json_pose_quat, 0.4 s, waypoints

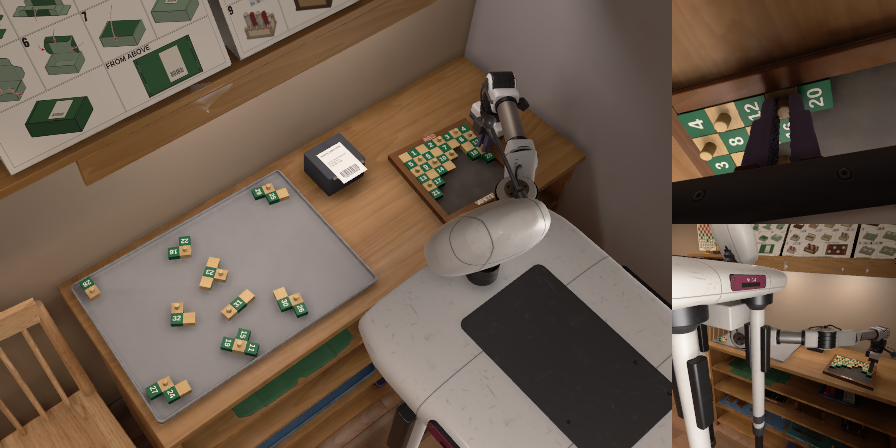R 617 -580 38, 0 0 -100, -99 13 0, 10. Base. Camera -171 602 1593, 44 -37 -82, -62 -78 3
{"arm": {"position": [0.617, -0.580, 0.038], "rotation": [0.001, -0.659, 0.752, 0.000], "gripper": 0.010}, "base": [0.000, 0.000, 0.000]}

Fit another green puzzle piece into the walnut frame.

{"arm": {"position": [0.617, -0.581, 0.037], "rotation": [0.001, -0.658, 0.753, -0.001], "gripper": 0.030}}
